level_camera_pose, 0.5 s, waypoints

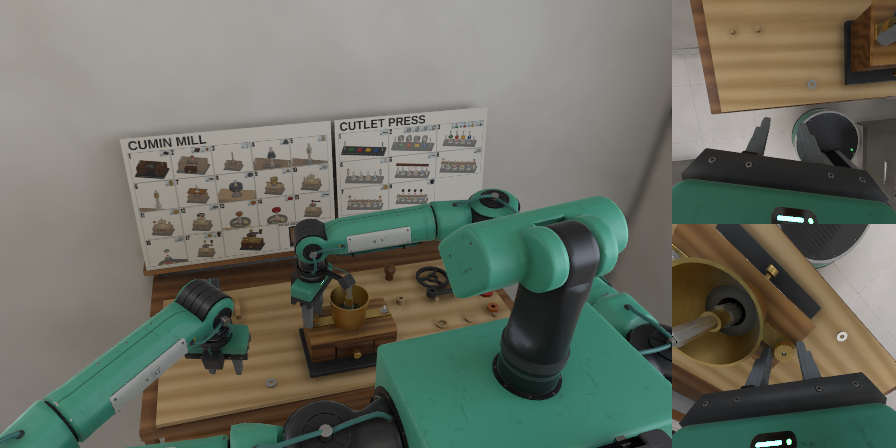R -50 810 858, 0 100 1, -41 0 -91, 36. L -209 768 673, 1 97 25, 100 0 -3, 40. Camera 932, 0 55 84, 100 0 0
R488703464500600501459500409036 L448692418501597525600500497040

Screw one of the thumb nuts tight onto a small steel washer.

R487703464500600500479500402021 L448692418501597525600500496040
